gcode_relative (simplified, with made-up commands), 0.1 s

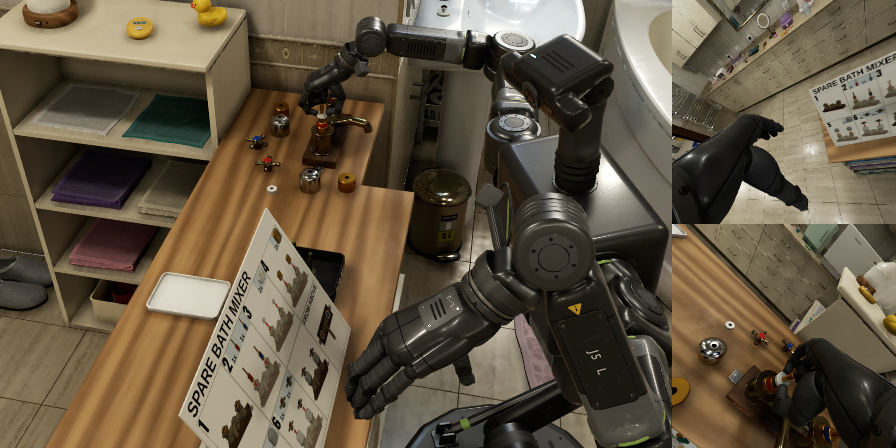R 344 -623 915, 0 0 -100, 98 -19 0, 8, tips 17 31 107, 18 62 109, 6 45 63, -10 43 56, -22 41 51. L 406 393 1215, 0 0 -100, -100 0 0, 96, tips 15 12 123, 21 -106 124, 4 -106 125, -13 -107 122, -28 -104 102. Base. Camera 579 870 1838, -14 -76 -64, -99 16 2

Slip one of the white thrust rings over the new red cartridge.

T1 G91 G1 X0.1 Y0.1 Z-2.2 A0.0 B0.0 C0.0 S0.0
